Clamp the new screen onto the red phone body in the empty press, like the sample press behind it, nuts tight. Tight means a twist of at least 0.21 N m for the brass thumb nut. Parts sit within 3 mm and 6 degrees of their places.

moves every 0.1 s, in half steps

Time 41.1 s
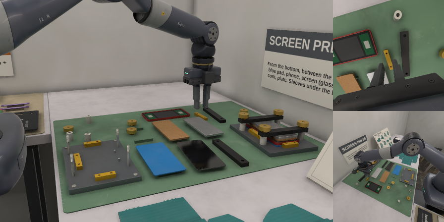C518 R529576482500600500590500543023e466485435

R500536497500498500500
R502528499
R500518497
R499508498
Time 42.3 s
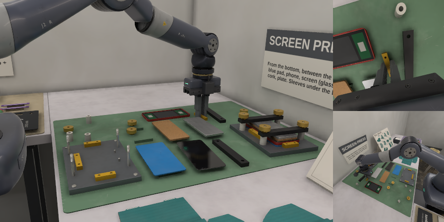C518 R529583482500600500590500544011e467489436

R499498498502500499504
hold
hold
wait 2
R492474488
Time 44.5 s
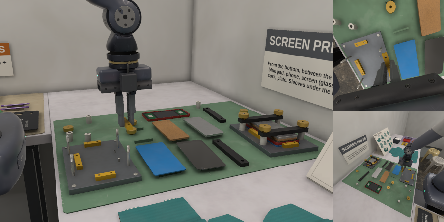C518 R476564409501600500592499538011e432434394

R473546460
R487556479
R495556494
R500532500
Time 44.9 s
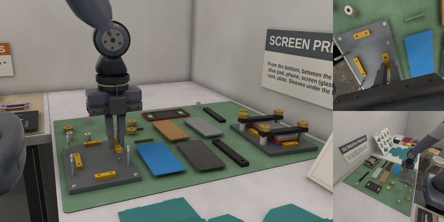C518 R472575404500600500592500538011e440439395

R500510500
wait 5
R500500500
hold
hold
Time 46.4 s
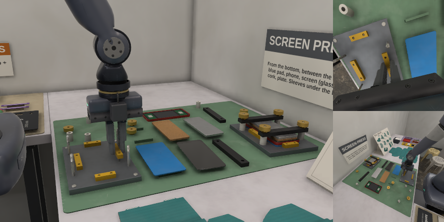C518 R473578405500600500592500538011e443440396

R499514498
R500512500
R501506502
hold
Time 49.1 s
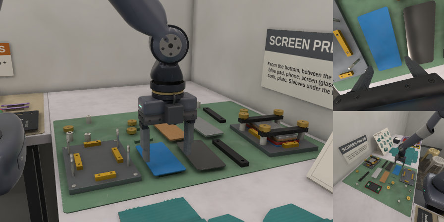C518 R501575395500600500593500537082e454446390

R496520501
R494540502
R496534501
R497514500
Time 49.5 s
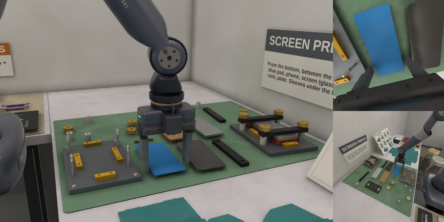C518 R500581396500600500593500537082e457449391

hold
R500500500
R500500500500502500484
hold
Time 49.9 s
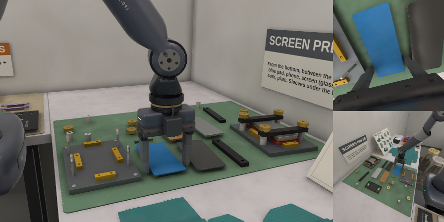C518 R500582396500600500593500536077e458450391

R499498498
hold
hold
R499498498500500500493
R499498498500500500504
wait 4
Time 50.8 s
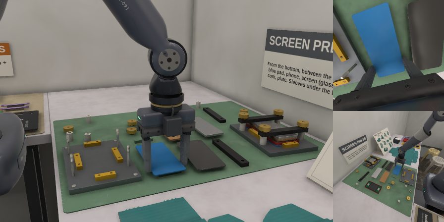C518 R500581396500600500593500536071e458450391

R498474501
R497448500
R490436498
R478438496
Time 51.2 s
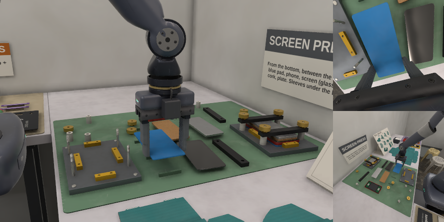C518 R499571396500600500593500536071e451444390

R455442491500498500500
R433454487
R410468483
R398480480501498502500
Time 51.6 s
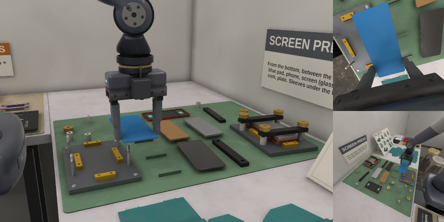C518 R482562393501600500593500537071e435435388

R402498482
R423520488
R452542491
R476556494
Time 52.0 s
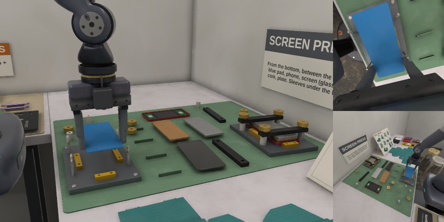C518 R468568390500600500593500537071e429433386

R490558498
R496550498
R499528498
hold
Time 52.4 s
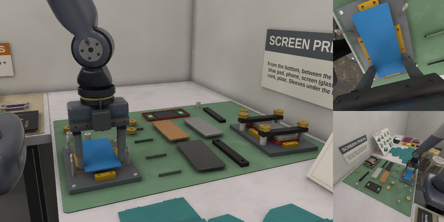C518 R467576390500600500593500537071e440438387

R500500500
hold
R500500500500498500500
R498502501
R497506503
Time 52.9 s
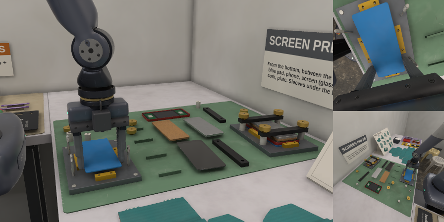C518 R467577390500600500592500538071e441438388

R498510501
R500510500
R500506500
hold
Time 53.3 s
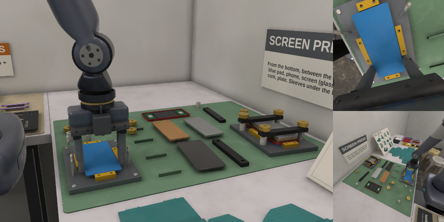C518 R467579390500600500592500538071e443439388

hold
R499506498
R499512498
hold
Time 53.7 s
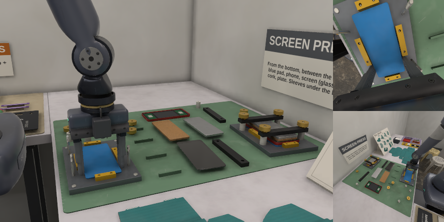C518 R467580390499600500592501538071e444440388

hold
hold
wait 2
R500502500500500500510
R500502500500500500506
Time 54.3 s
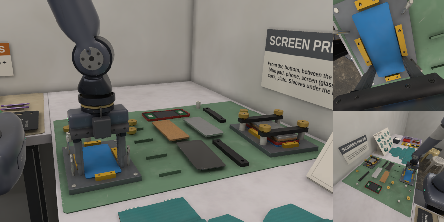C518 R467580390500600500592500538076e445440388

hold
R499502498500500500500
hold
hold
R500472500
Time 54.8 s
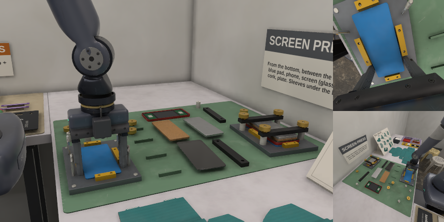C518 R467580390500600500593500538077e445440388

R500444500
R497428500
R500428503500502500500
R505440524500512500500
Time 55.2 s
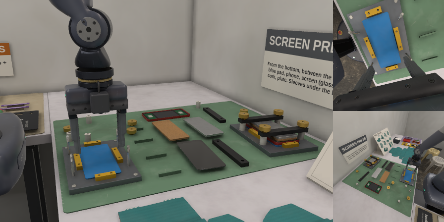C518 R467566391500600500593500537077e428433387

R512458550500526500505
R520482578500540500500
R526502602501550502500
R528514617501556502500
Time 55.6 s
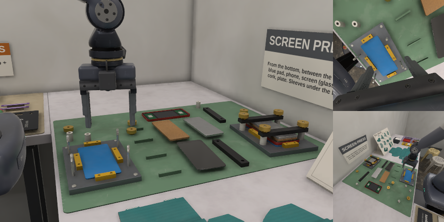C518 R471561407500600499599500510082e426432392

R529520621502560499500
R530524620502560499500
R530524620503560500500
R530524620503560500500
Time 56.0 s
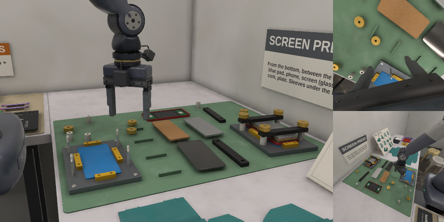C518 R478566434500600499594500465082e436439407

R529522618503560500500
R529522621503560500500
R530522620502560499500
R529522615502558499500
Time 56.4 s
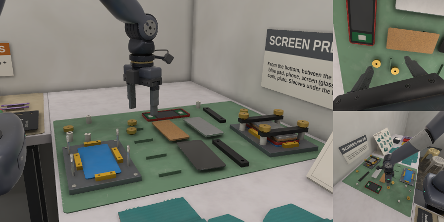C518 R484571460500600499569499427082e442449423

R527522610503556500500
R521518588503546500500
R516512563500532500500
R509504532500516500500
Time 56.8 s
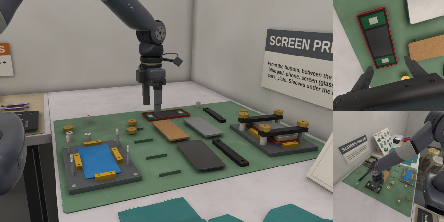C518 R489575480500600499541499409082e446460434

R504500507502506499500
hold
hold
hold
hold
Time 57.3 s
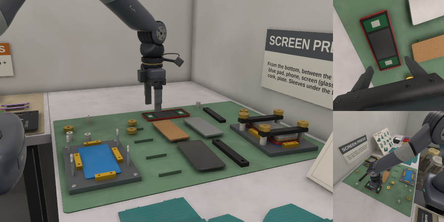C518 R490575481500600500538500408082e446460435

hold
hold
R499498496
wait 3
R497514500
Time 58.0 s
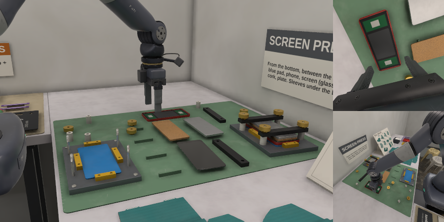C518 R490575481500600500538500408082e446460435

R496530501
R497534500
R499528498
R499520498
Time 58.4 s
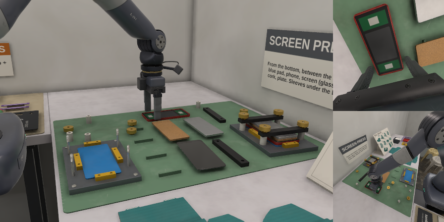C518 R489582481500600500538499408082e448464437

R499508498
hold
hold
R499498498501500502484
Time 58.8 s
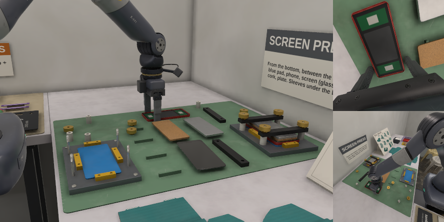C518 R489583481500600500538500408082e448465437

hold
hold
hold
hold
R500500497500502500493
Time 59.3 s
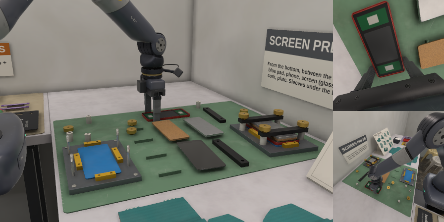C518 R489583482500600500538500408072e448465437

hold
hold
R496474493500502500500
R493450482500510500500
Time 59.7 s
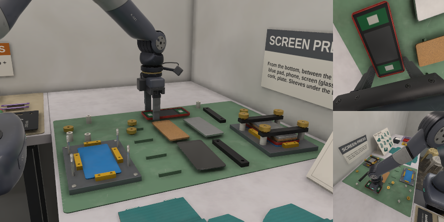C518 R489580481499600500536500407072e448463437

R479446452502530499500
R464462417500550500500
R457466399500562500500
R455470393500568500500
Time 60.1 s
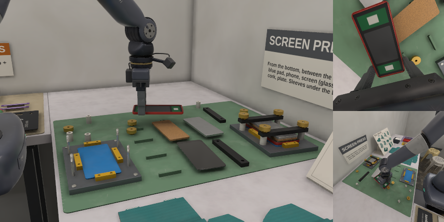C518 R481572463500600500497500400072e442451426

R451470386500572500500
R451470386500572500500
R452470390499570498500
R452470388497570500500
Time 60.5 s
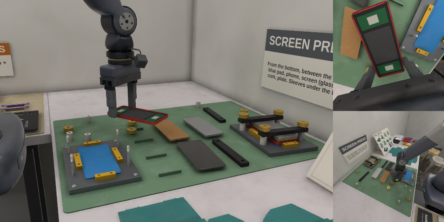C518 R470565438500600500445501417072e432438410

R452472388498568501500
R454476389500570500500
R457486402500564500500
R464502420498550501500
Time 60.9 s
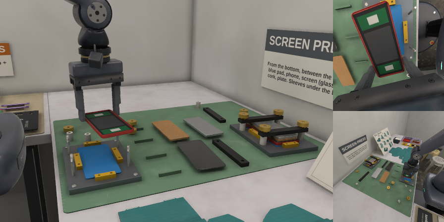C518 R460561416500600501412501453072e421431396

R479532449498530501500
R493558477497514500500
R499566493
R502556499
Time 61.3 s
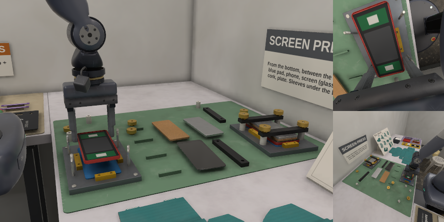C518 R458573411500600500407500462072e430434398

R500532500
hold
R499498498502500499500
hold
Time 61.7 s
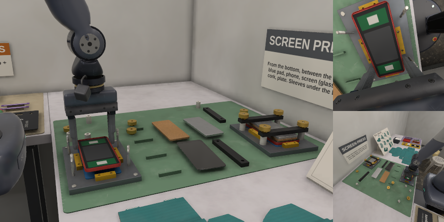C518 R458576411500600500408500462072e435437401

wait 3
R500498500
R501500502
hold
hold
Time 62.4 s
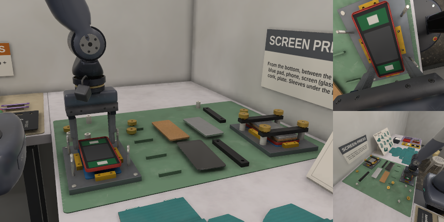C518 R458576412500600500408500462072e435437401

hold
R499502498
R499506498
R500508500
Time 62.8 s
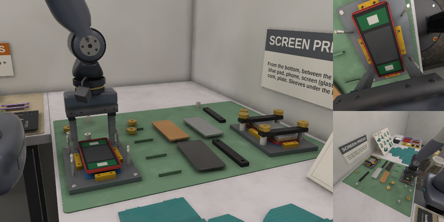C518 R458577412500600500408500462072e436437401

R500510500
R499506498
hold
hold
hold
